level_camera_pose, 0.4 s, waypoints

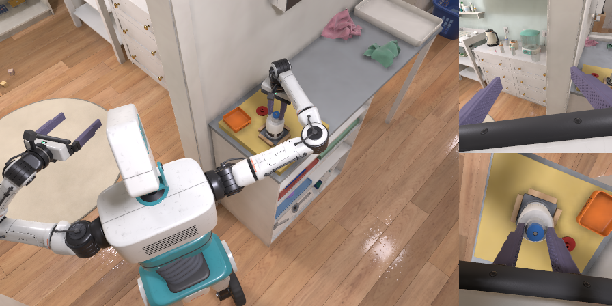R 150 1234 990, 1 100 0, -83 0 56, 42. L -515 935 742, 31 29 91, 95 -9 -30, 128. Base. Camera 1413, -3 84 54, 100 4 0
R538808497501600500417500556042 L371734435531529591595491470128 B500500500

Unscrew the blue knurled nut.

R538808497500600500485500599042
